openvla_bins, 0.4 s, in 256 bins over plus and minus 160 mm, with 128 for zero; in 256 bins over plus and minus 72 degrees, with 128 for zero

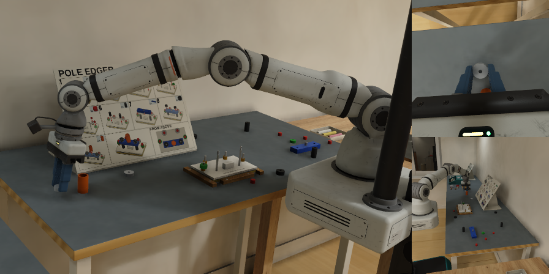R -359 116 1339, -21 95 22, -63 -30 72, 27. Base. Camera 614, 8 -94 -33

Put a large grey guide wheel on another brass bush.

163 94 141 128 128 128 0 128 128 128
